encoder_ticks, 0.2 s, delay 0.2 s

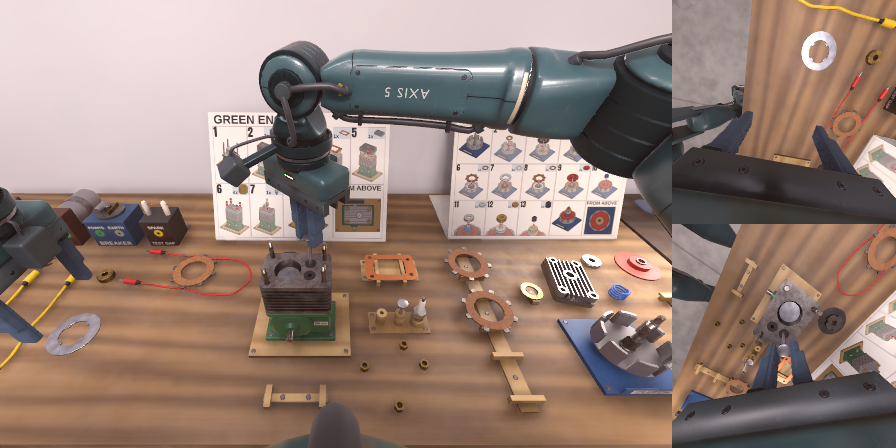R joints 105 7 -94 85 -75 89 -61, 438 39 218, 0 0 -100, 68 74 0, 17. L joints 116 83 -108 123 -83 95 -51, 346 361 185, 0 0 -100, 100 -1 0, 84. Torso joints 369. Base. Head 0 40. Camera 114 0 507, 77 0 -64, 0 -100 0
3247,2133,975,3013,1198,3061,1357,17,3369,2995,823,3443,1103,3133,1465,84,369,0,0,2048,2047,2502

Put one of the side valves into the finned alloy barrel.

3243,2133,972,3016,1193,3056,1359,12,3369,2996,823,3443,1103,3133,1465,84,369,0,0,2048,2045,2502
